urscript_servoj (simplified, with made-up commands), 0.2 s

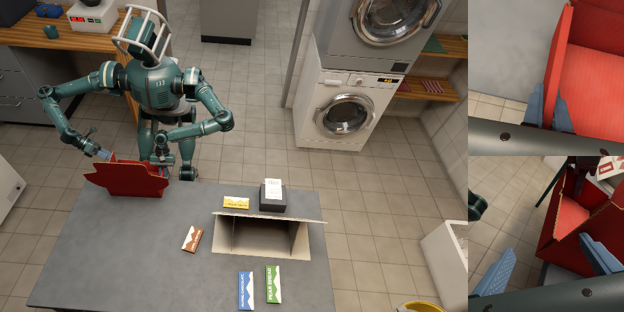R joints 66 71 -77 113 -51 46 -114, 415 -154 83, 10 84 -53, 70 33 64, 87. L joints 93 36 -104 115 -123 75 -92, 486 113 38, 48 1 -88, 3 -100 0, 9. Torso joints 283. Base. Camera 1287 453 1194, -64 0 -76, -6 100 4
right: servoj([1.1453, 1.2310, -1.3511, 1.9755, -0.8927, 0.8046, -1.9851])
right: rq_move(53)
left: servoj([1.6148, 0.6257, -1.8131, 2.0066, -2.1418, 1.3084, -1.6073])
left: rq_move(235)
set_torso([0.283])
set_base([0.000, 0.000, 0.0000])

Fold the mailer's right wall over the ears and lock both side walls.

right: servoj([1.3328, 1.0928, -1.4224, 1.9906, -1.2536, 0.9652, -1.7177])
left: servoj([1.6107, 0.6242, -1.8151, 2.0002, -2.1381, 1.3065, -1.6072])
left: rq_move(255)
set_base([0.000, 0.000, 0.0003])
